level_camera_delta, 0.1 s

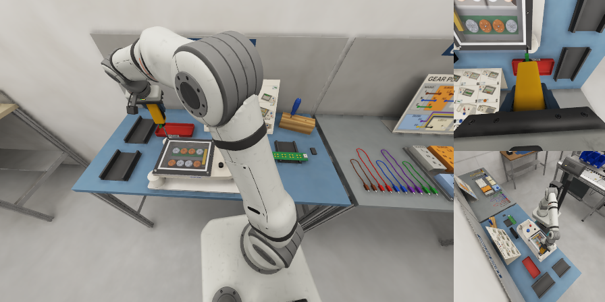R -292 379 535, -2 91 42, -100 0 -3, 42. Base. Head -8 51. Camera 641, 0 78 63, 100 0 0

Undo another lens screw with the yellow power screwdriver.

R499508501499500500490 B500500500
